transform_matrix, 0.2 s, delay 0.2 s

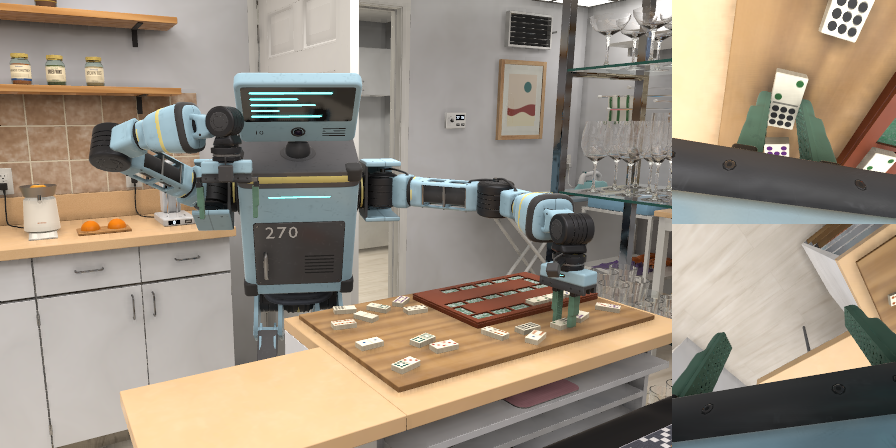R 396 -173 263, 0 0 -100, 0 100 0, 110. L 556 576 29, -1 0 -100, -89 -45 1, 26. Base. Camera 1668 -57 470, -98 10 -18, 11 99 -1
right matrix: -1.000 0.000 0.001 0.396 0.000 1.000 0.001 -0.173 -0.001 0.001 -1.000 0.263; gripper: 0.110
left matrix: 0.448 -0.894 -0.005 0.556 -0.894 -0.448 -0.003 0.576 0.001 0.006 -1.000 0.029; gripper: 0.026
base: 0.000 0.000 0.000

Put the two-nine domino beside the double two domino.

left matrix: 0.346 -0.938 -0.004 0.552 -0.938 -0.346 -0.003 0.573 0.001 0.005 -1.000 0.057; gripper: 0.015
